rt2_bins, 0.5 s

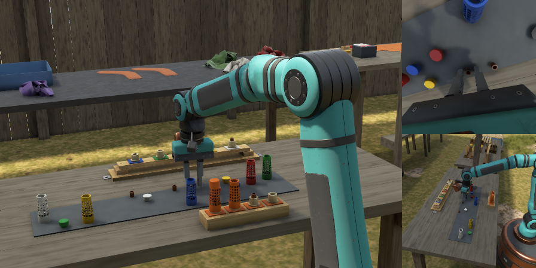R 694 167 25, 0 0 -100, 1 100 0, 24. Camera -786 497 634, 93 -22 -30, -24 -97 -3

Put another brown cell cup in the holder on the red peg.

0 128 128 128 128 128 128 234
